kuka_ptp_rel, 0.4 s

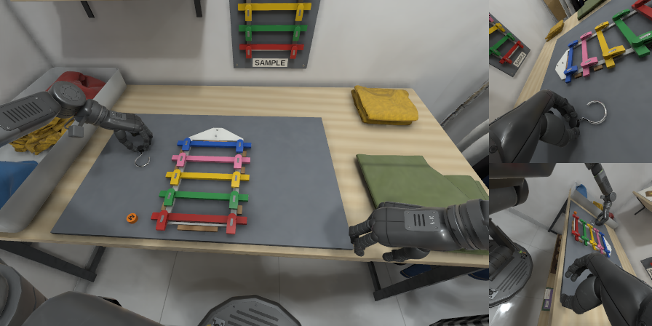R joints 96 71 -98 135 103 -52 -28, 299 -158 105, 0 0 -100, 7 100 0, 32, tips 15 23 125, 24 70 126, 6 71 126, -10 40 66, -21 39 60. L joints 79 78 -90 72 128 -58 -72, 459 504 27, 0 0 -100, -64 77 0, 16, tips 15 -30 125, 24 -61 126, 7 -61 125, -10 -40 66, -21 -39 59. Torso joints 248. Base. Head 18 47. Camera 106 25 531, 59 21 -78, 30 -95 -2

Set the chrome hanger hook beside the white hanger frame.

R: GRIP(32.4)
L: PTP_REL {A1 1.19, A2 0.86, A3 0.63, A4 1.15, A5 -1.26, A6 -0.94, A7 2.00}
L: GRIP(0.0)
L: SET_thumb({thumb_x 1.9, thumb_y -16.1, thumb_z -6.8})
L: SET_index({index_x -1.7, index_y 5.3, index_z -2.7})
L: SET_middle({middle_x -0.9, middle_y 5.5, middle_z -3.4})
L: SET_ring({ring_x 0.1, ring_y 0.3, ring_z -2.2})
L: SET_little({little_x -0.3, little_y 0.0, little_z -2.0})
